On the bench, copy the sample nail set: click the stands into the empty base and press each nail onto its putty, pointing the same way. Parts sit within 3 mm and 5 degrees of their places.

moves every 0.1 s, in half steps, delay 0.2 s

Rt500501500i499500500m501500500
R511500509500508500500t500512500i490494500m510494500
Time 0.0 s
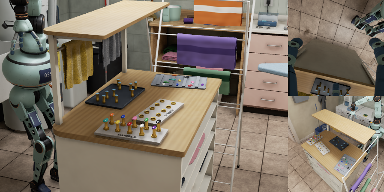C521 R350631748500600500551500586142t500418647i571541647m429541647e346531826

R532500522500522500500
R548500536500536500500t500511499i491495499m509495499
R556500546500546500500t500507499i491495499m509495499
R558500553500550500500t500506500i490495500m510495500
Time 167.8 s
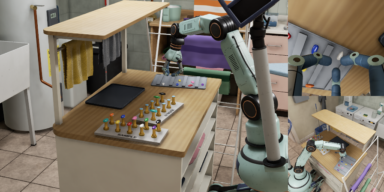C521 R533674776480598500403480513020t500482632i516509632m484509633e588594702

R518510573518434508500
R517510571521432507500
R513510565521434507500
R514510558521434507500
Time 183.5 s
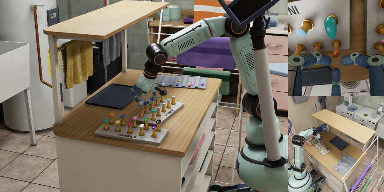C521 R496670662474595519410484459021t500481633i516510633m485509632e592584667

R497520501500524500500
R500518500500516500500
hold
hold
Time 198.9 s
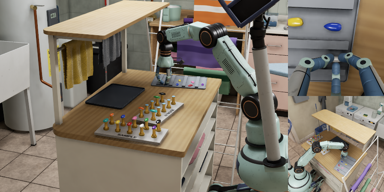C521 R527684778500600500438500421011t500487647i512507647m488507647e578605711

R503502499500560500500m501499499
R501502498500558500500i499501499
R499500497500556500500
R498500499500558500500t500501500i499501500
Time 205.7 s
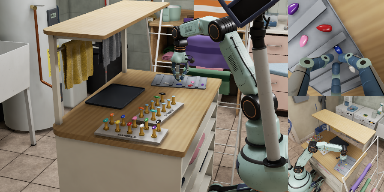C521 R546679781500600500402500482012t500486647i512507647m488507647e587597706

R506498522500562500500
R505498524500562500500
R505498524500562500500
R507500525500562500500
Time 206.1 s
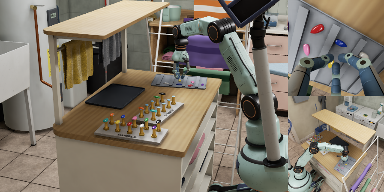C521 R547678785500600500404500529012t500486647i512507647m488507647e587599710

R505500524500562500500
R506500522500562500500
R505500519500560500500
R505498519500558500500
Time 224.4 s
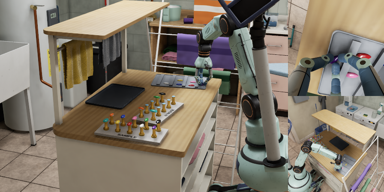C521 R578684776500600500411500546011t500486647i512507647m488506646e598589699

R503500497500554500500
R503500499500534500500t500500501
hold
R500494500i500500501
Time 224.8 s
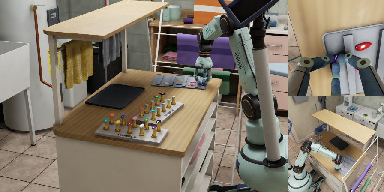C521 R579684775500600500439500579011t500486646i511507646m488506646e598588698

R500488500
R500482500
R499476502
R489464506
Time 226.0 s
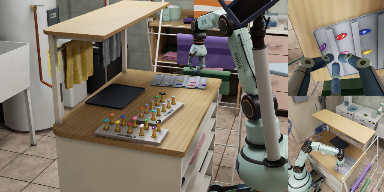C521 R570668780500600500443500582011t500486647i511507647m488506646e597589699

hold
R505504498500530500500
R510508498500560500500
R511510496500570500500
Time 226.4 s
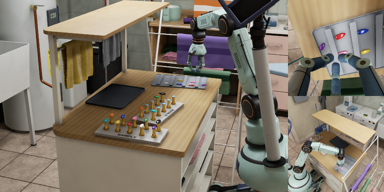C521 R570668780500600500445500584011t500486647i511507647m488506646e597589699

R511512496500570500500
R511512496500570500500
R511512494500570500500
R511512494500570500500
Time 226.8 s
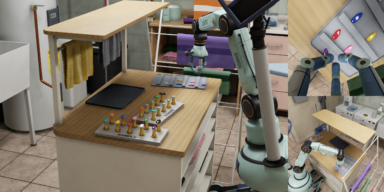C521 R572670779499600500495500600011t500486647i511507647m488506646e597589699

R511510496501570498500
R511512496501568498500
R511512494500568500500
R511512494500570500500
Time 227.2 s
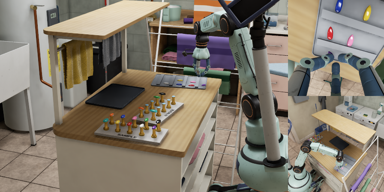C521 R574673778500600500546500589011t500486647i511507647m488506646e598588698

R511510496500570500500
R511510496500570500500
R513512495500570500500
R511512496500570500500
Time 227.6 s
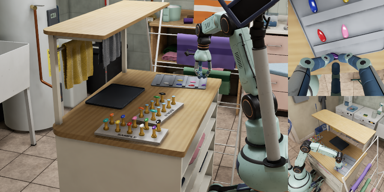C521 R577675777500600500581500559011t500486647i511507647m488506646e599588697

R511510496500566500500
R505506498500540500500
hold
R500500500
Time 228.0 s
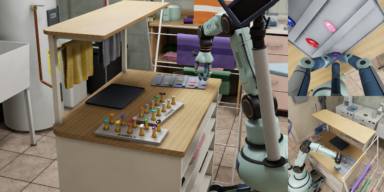C521 R579677776500600500599500511011t500486647i511507647m488506646e599587696

hold
R500502500
R498516499500498500500
R499530497500496500500
R501532498
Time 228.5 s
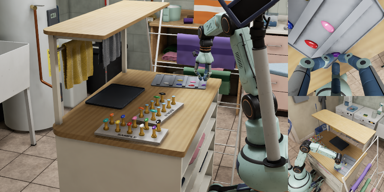C521 R579678776500600500600500505011t500486647i511507647m488506646e599587696

R501524498500498500500
R500512500
R500504500500496500500
R500500500500474500500
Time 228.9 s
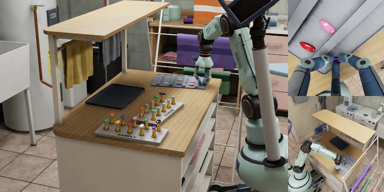C521 R579684776500600500600500507011t500486647i511507647m488506646e598588698

R497500501500450500500m500501501
R496500500500438500500m500502501
R496500500500436500500m500502501
R496500500500438500500m500503501
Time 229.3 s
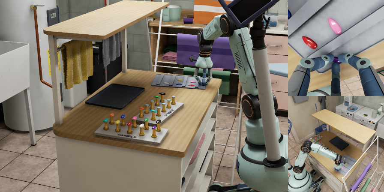C521 R579684776500600500595500532011t500486647i511507647m488506646e598588698

R496502500500438500500m499502501
R496502498500436500500
R501500498500438500500m499500500
R503500499500438500500m498499500
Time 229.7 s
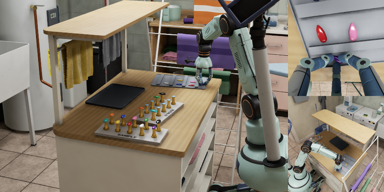C521 R578684776500600500573500568011t500486647i511507647m489508647e598588698

R503500499500438500500m498498500
R503498497500440500500m498498500
R505498498500438500500m498499500
R505500498500438500500m498501500
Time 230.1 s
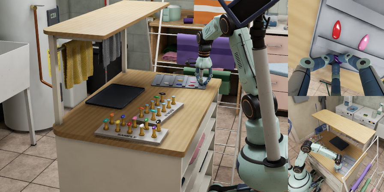C521 R578684775500600500528500596011t500486647i512507647m488506647e598588698

R503502497500436500500m499503500
R502502496500438500500m499505501
R501502498498438499500m500505502
R498500499498436499500i500500499m501504501
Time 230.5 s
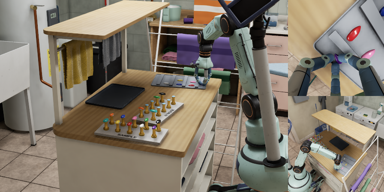C521 R579684775500600501481499598011t500486647i512507647m488506646e598588697

R496500498500438500500i501499499m501499500
R496500498499438502500t500500499m502496499
R496500498499436502500m501496499
R494500499500436500500i500501501
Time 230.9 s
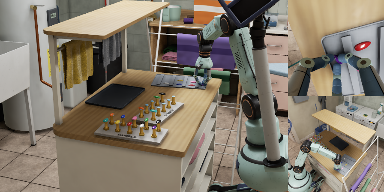C521 R579684774500600500443500582013t500486647i511507646m488510647e598588697

R494500498500442500500
R496500498500466500500
R500500500500488500500
R500496500t500500501i499500500
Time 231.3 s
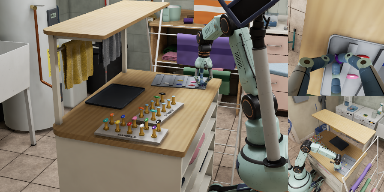C521 R578684774500600500410500544011t500486646i512507647m488507647e598588697

R500488500
R500480500
R499476502
R489464506i501500500
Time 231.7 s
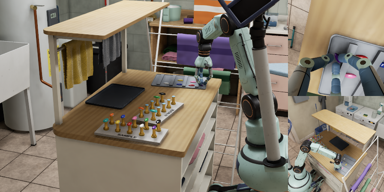C521 R578682774500600500409500542011t500486647i511507647m488506646e598588697

R479454513
R471454518
R467460521
R471468518
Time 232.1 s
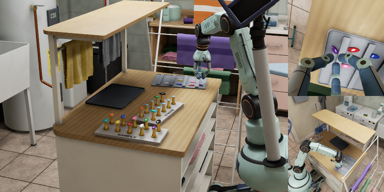C521 R575675775500600500409500542011t500486647i512507647m488506646e598587696

R480478511
R489488506
hold
hold
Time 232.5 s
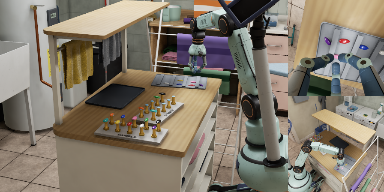C521 R569668779500600500409500542011t500486647i512507647m488506646e597589699

hold
R508508497500476500500
R515516496500450500500
R516518494500442500500
R516518494500444500500
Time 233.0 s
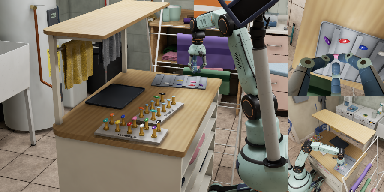C521 R569668779500600500408500540011t500486647i512507647m488506646e597589699

R518518495500444500500
R518518495500442500500
R518518495500442500500
R516518494502444501500
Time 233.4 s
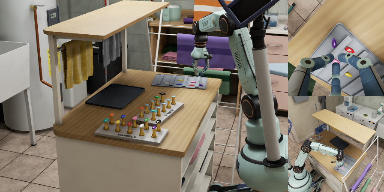C521 R573672778500600500400500493011t500486647i512507647m488506646e598588698

R516518494500444500500
R515516496500448500500
R509510500500468500500
hold
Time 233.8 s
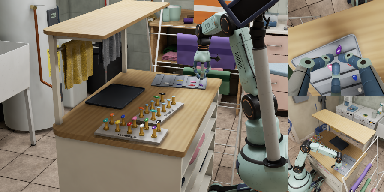C521 R577676776500600500413500451011t500486647i512507647m488506646e599588697

hold
hold
R499516497
R499530497500502500500
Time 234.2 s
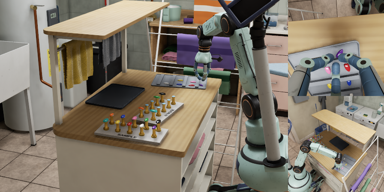C521 R578678776500600500420500439011t500486647i512507647m488506646e599588697

R498530499
R498522499
R501510498
Rm499501501
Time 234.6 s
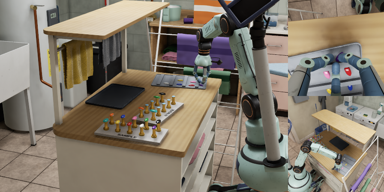C521 R578682776500600500420500440011t500486647i512507647m488506646e598588698

R504504500m498502501
R509502500i499500500m497503502
R509496500
R504490500500494500500m497502502
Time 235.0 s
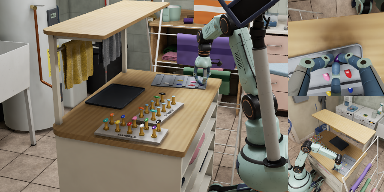C521 R578684776500600500420500440010t500486647i512507647m489506646e598588698

R498492499500462500500m499500500
R496496498500428500500m501499499
R496500498500412500500i501500500
R498500499500408500500
